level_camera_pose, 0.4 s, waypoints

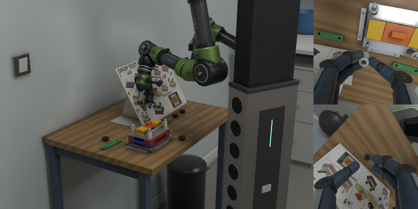R 193 637 2275, -1 100 0, 38 0 -92, 22, tips 0 -20 146, 12 19 146, -12 19 147. L -49 706 1959, 6 99 10, -46 12 -88, 8, tips 0 13 145, 12 -12 146, -12 -12 146. Base. Camera 848, 0 34 94, 100 0 0
R548659819499600500538500408022t500500500i500500500m500500500 L488676740506599510454512412008t500500500i500500500m500500500 B500500500

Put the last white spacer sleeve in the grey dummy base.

R548659819499600499539500408022i500500499 L491679738505600508454510412000t500497499i500502499m500504499 B500500499
